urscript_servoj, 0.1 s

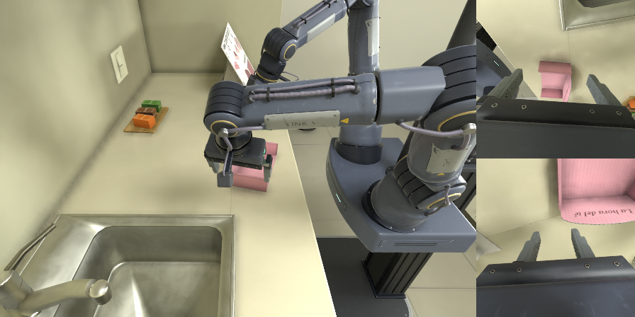R joints -40 17 -13 104 -31 56 55, 454 -103 139, 32 -7 -94, 23 97 1, 52. L joints 15 27 22 79 -6 82 -98, 485 193 147, -10 -40 -91, 97 -26 0, 110. Torso joints 485. Base. Camera 489 679 555, 0 -80 -61, -100 -1 0
servoj([-0.6939, 0.3051, -0.2231, 1.8122, -0.5487, 0.9840, 0.9560]) # right
rq_move(134) # right
servoj([0.2652, 0.4641, 0.3871, 1.3758, -0.0994, 1.4302, -1.7022]) # left
rq_move(0) # left
set_torso([0.485])
set_base([0.000, 0.000, 0.0000])

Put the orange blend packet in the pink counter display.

servoj([-0.6185, 0.3449, -0.2560, 1.7651, -0.5996, 0.8799, 0.8783]) # right
servoj([0.2786, 0.4582, 0.3883, 1.3704, -0.0882, 1.4463, -1.7172]) # left
set_base([0.000, 0.000, -0.0002])
